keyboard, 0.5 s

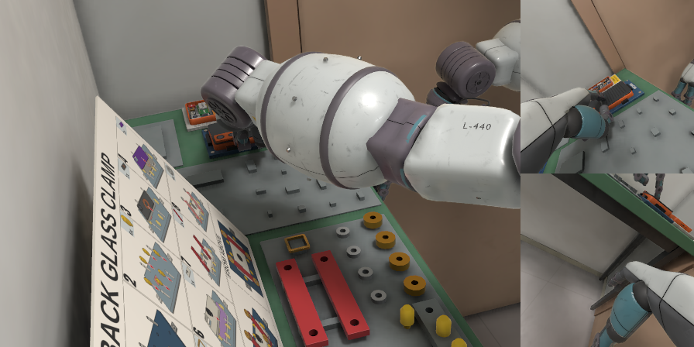R 230 731 1049, 9 100 2, -99 9 -4, 119, tips 21 -14 152, 30 130 154, 6 130 154. L -74 549 904, -2 99 13, 22 13 -97, 0, tips 45 -96 117, 45 -157 138, 7 -50 80. Base. Camera 1407, -6 54 84, 99 11 0

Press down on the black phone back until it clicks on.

L> r59 w21 index -2 17 4 B 0 0 -0.1
